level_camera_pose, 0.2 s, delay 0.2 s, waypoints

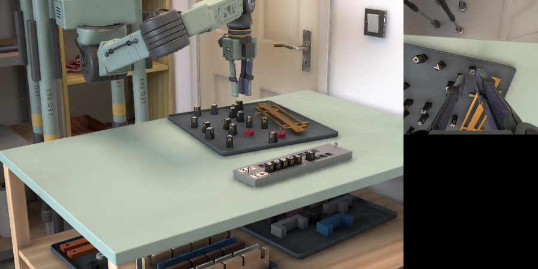R 98 465 1842, 0 100 0, 81 0 59, 23. Base. Camera 534, -1 31 95, 100 2 0
R525616711500600500581500559023 B500500500

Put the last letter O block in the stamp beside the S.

R524616712500600500579500561023
